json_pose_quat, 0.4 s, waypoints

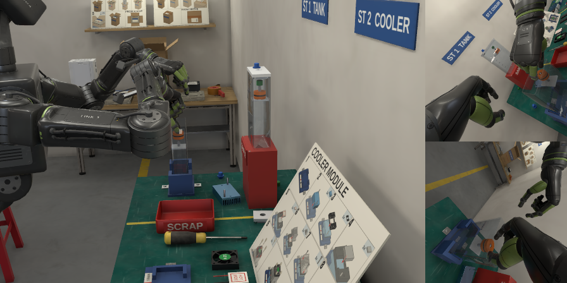R 470 20 983, 43 -10 -90, 24 97 1, 18, tips 16 25 124, 15 71 126, 7 45 63, -10 43 56, -22 42 51. L 519 156 1053, 43 -15 -89, -55 74 -39, 16, tips 15 -25 124, 15 -68 125, 6 -44 75, -10 -40 66, -22 -39 59. Base. Camera 176 -1364 1389, 27 91 -31, 96 -29 -3
{"right": {"position": [0.470, 0.020, 0.983], "rotation": [0.224, 0.121, 0.967, -0.023], "gripper": 0.018, "thumb": [0.016, 0.025, 0.124], "index": [0.015, 0.071, 0.126], "middle": [0.007, 0.045, 0.063], "ring": [-0.010, 0.043, 0.056], "little": [-0.022, 0.042, 0.051]}, "left": {"position": [0.519, 0.156, 1.053], "rotation": [0.179, -0.328, 0.916, -0.147], "gripper": 0.016, "thumb": [0.015, -0.025, 0.124], "index": [0.015, -0.068, 0.125], "middle": [0.006, -0.044, 0.075], "ring": [-0.010, -0.040, 0.066], "little": [-0.022, -0.039, 0.059]}, "base": [0.000, 0.000, 0.000]}

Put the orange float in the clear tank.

{"right": {"position": [0.471, 0.016, 1.011], "gripper": 0.019, "thumb": [0.016, 0.024, 0.124], "middle": [0.007, 0.045, 0.064], "ring": [-0.010, 0.042, 0.056], "little": [-0.021, 0.041, 0.051]}, "left": {"rotation": [0.179, -0.328, 0.916, -0.146], "index": [0.015, -0.069, 0.125]}}
